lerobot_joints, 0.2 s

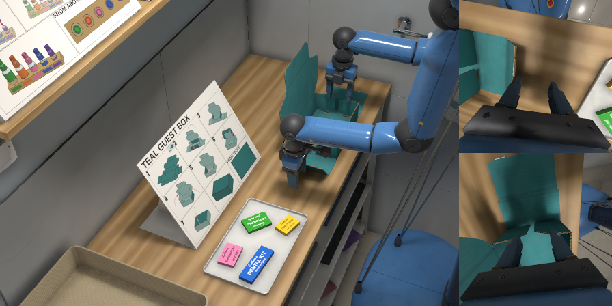R joints -8 -1 96 0 -95 -83, 428 -167 82, 1 0 -100, -100 -2 -1, 57. L joints 6 0 88 10 -89 -6, 428 214 42, 0 -18 -98, -1 98 -18, 54. Torso joints 830. Base. Camera -46 1460 1309, 37 -66 -66, -89 -45 -6
{"right_j1.pos": -7.9, "right_j2.pos": -0.9, "right_j3.pos": 96.3, "right_j4.pos": -0.3, "right_j5.pos": -94.8, "right_j6.pos": -83.2, "right_grip.pos": 60, "left_j1.pos": 6.2, "left_j2.pos": -0.2, "left_j3.pos": 87.8, "left_j4.pos": 10.4, "left_j5.pos": -88.6, "left_j6.pos": -5.7, "left_grip.pos": 58, "t1.pos": 830.5, "forward.pos": 0.0, "left.pos": 0.0, "turn_left.pos": 0.0}

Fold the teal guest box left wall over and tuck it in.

{"right_j1.pos": -7.6, "right_j2.pos": -0.9, "right_j3.pos": 94.6, "right_j4.pos": 0.2, "right_j5.pos": -93.5, "right_j6.pos": -83.4, "right_grip.pos": 62, "left_j1.pos": 5.5, "left_j2.pos": -0.3, "left_j3.pos": 90.4, "left_j4.pos": 18.3, "left_j5.pos": -91.7, "left_j6.pos": -4.4, "left_grip.pos": 58, "t1.pos": 829.4, "forward.pos": 0.2, "left.pos": -0.1, "turn_left.pos": 0.0}
